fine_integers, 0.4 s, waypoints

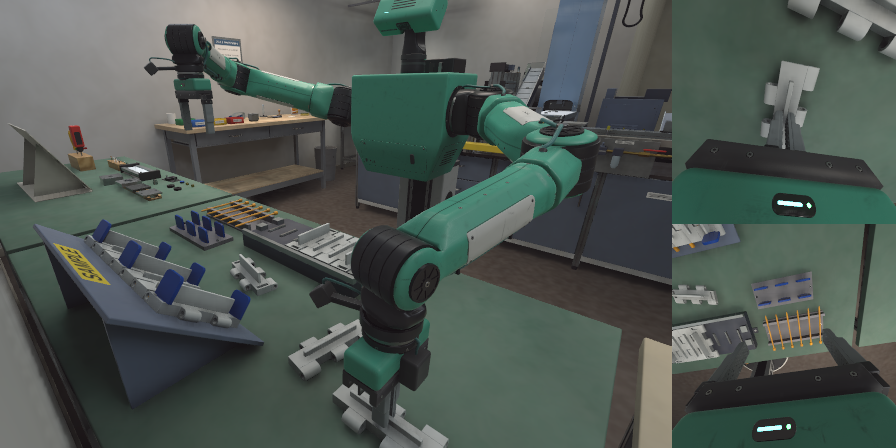R 577 -342 308, 0 0 -100, 0 -100 0, 110. L 767 405 29, 0 0 -100, -100 0 0, 5. Base. Camera 1035 563 409, -69 -62 -38, -66 75 0
57653,-34209,30784,-31412,7,31,11000,76666,40464,2921,-22176,22223,-55,528,0,0,0

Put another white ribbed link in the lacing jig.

57652,-34190,30788,-31414,4,28,11000,75652,38789,10829,-22851,21518,-52,30,-1,1,3
